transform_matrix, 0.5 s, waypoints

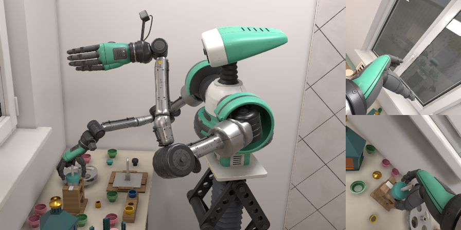R 570 -214 160, -2 -1 -100, 100 0 -2, 64, tips 15 7 124, 24 86 126, 7 86 126, -10 40 64, -21 39 57. L 499 120 765, 71 -66 -23, -70 -71 -11, 96, tips 15 12 123, 21 -106 124, 4 -106 125, -13 -107 122, -28 -104 102. Base. Camera 512 1447 1108, -19 -90 -38, -98 20 3
right matrix: 0.004 1.000 -0.017 0.570 1.000 -0.005 -0.011 -0.214 -0.011 -0.017 -1.000 0.160; gripper: 0.064; thumb: 0.015 0.007 0.124; index: 0.024 0.086 0.126; middle: 0.007 0.086 0.126; ring: -0.010 0.040 0.064; little: -0.021 0.039 0.057
left matrix: 0.088 -0.698 0.711 0.499 -0.243 -0.707 -0.664 0.120 0.966 -0.115 -0.232 0.765; gripper: 0.096; thumb: 0.015 0.012 0.123; index: 0.021 -0.106 0.124; middle: 0.004 -0.106 0.125; ring: -0.013 -0.107 0.122; little: -0.028 -0.104 0.102
base: 0.000 0.000 0.000

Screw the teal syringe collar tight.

right matrix: -0.853 0.522 -0.011 0.571 0.522 0.853 -0.008 -0.215 0.006 -0.012 -1.000 0.160; ring: -0.010 0.040 0.066; little: -0.021 0.039 0.059
left matrix: 0.088 -0.698 0.711 0.500 -0.243 -0.707 -0.664 0.121 0.966 -0.114 -0.232 0.765
